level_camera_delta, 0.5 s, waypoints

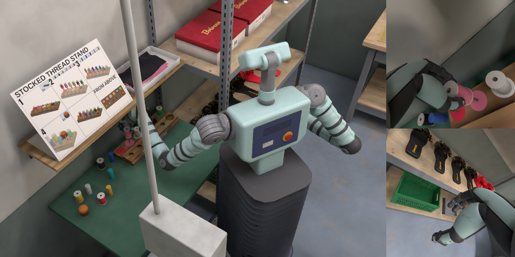R 452 1534 1512, 0 100 0, -44 0 90, 55, tips 13 5 105, 18 73 105, 3 73 106. L -371 1427 1426, 1 100 0, 91 -1 -41, 28, tips 13 -17 104, 18 -57 105, 4 -58 105. Base. Camera 1544, -2 71 71, 100 2 0

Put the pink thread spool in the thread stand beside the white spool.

R500500500500500500501t500500500i500501500m500500500 L500512502500500500485t501486497i499509498m500505498 B500500500
